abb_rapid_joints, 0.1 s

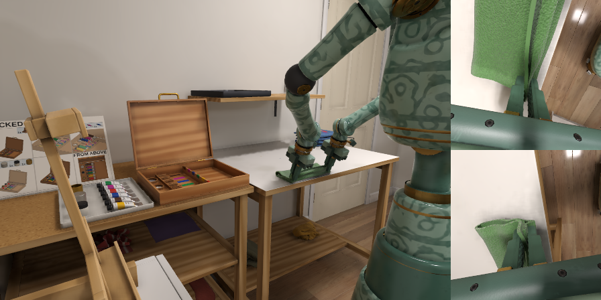R joints 46 14 -96 61 49 -58 -1, 444 -97 25, 32 0 -95, -95 0 -32, 8. L joints 52 17 -108 65 52 -53 4, 439 123 24, 31 0 -95, -95 0 -31, 8. Torso joints 533. Base. Camera -347 945 397, 83 -51 -23, -53 -85 0
T_ROB_R: MoveAbsJ [46.1,13.8,-96.0,61.3,49.0,-58.4,-0.7], vmax, fine, tool0;
T_ROB_R: g_MoveTo 8.4;
T_ROB_L: MoveAbsJ [52.2,17.0,-108.0,65.2,52.4,-53.0,4.0], vmax, fine, tool0;
T_ROB_L: g_MoveTo 7.8;
Set_torso [532.6];
Set_base [0.0,0.0,0.0];

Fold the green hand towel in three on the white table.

T_ROB_R: MoveAbsJ [46.1,13.6,-96.1,60.7,49.0,-58.2,-1.0], vmax, fine, tool0;
T_ROB_R: g_MoveTo 6.5;
T_ROB_L: MoveAbsJ [52.1,17.0,-108.1,65.0,52.3,-53.0,4.0], vmax, fine, tool0;
T_ROB_L: g_MoveTo 6.6;
Set_base [0.1,0.0,0.0];
